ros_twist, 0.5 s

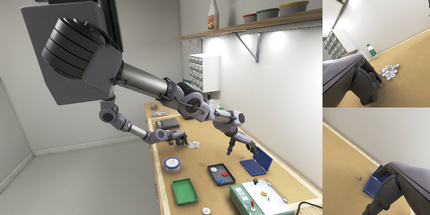R 619 71 984, 0 0 -100, 100 0 0, 96, tips 15 -12 123, 26 105 124, 5 106 125, -16 106 122, -40 102 103. L 401 335 913, 48 13 -87, -76 -43 -49, 0, tips 21 -44 80, 20 -47 124, 5 -44 74, -11 -40 66, -27 -38 59. Base. Camera 167 -636 1545, 9 93 -35, 99 -14 -10

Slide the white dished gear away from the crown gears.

right_twist: {linear: {x: 0.000, y: 0.000, z: 0.000}, angular: {x: 0.00, y: 0.00, z: 0.00}}
right_gripper: {position: 0.096}
right_thumb: {thumb_x: 0.000, thumb_y: 0.000, thumb_z: 0.000}
right_index: {index_x: 0.000, index_y: 0.000, index_z: 0.000}
right_middle: {middle_x: 0.000, middle_y: 0.000, middle_z: 0.000}
right_ring: {ring_x: 0.000, ring_y: 0.000, ring_z: 0.000}
right_little: {little_x: 0.000, little_y: 0.000, little_z: 0.000}
left_twist: {linear: {x: -0.002, y: 0.001, z: 0.065}, angular: {x: -0.15, y: 0.13, z: 0.38}}
left_gripper: {position: 0.000}
left_thumb: {thumb_x: 0.000, thumb_y: 0.000, thumb_z: 0.000}
left_index: {index_x: 0.000, index_y: 0.000, index_z: 0.000}
left_middle: {middle_x: 0.000, middle_y: 0.000, middle_z: 0.000}
left_ring: {ring_x: 0.000, ring_y: 0.000, ring_z: 0.000}
left_little: {little_x: 0.000, little_y: 0.000, little_z: 0.000}
cmd_vel: {linear: {x: 0.000, y: 0.000}, angular: {z: 0.000}}
